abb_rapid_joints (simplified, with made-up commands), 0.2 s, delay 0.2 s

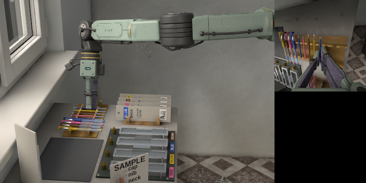R joints -31 90 103 63 99 93 -44, 856 90 28, -7 34 -94, 19 -92 -34, 3. Torso joints 576. Base. Camera 314 1298 633, 27 -88 -39, -96 -30 0
MoveAbsJ [-31.4,89.6,102.6,62.6,99.1,92.5,-43.7], v10, fine, tool0;
g_MoveTo 2.9;
Set_torso [575.9];
Set_base [0.0,0.0,0.0];

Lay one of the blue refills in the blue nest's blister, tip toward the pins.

MoveAbsJ [-36.2,92.7,100.4,69.3,97.0,94.2,-44.7], v200, fine, tool0;
g_MoveTo 0.0;
